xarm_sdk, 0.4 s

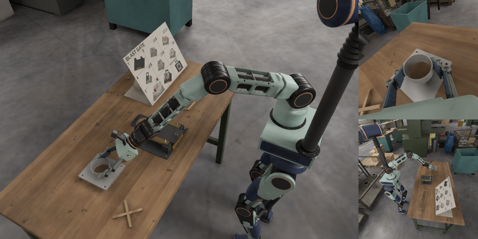R 666 510 71, 57 58 -58, 71 -70 -1, 78. Base. Camera 6 1011 1140, 33 -61 -72, -88 -47 -1
arm.set_servo_cartesian([666.0, 510.2, 71.0, -179.4, -54.3, 44.9])
arm.set_gripper_position(481)
base.move(0.0, 0.0, 0.0)

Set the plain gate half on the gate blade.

arm.set_servo_cartesian([629.8, 420.2, 102.0, -179.4, -54.4, 44.9])
arm.set_gripper_position(423)
base.move(0.0, 0.2, 0.0)
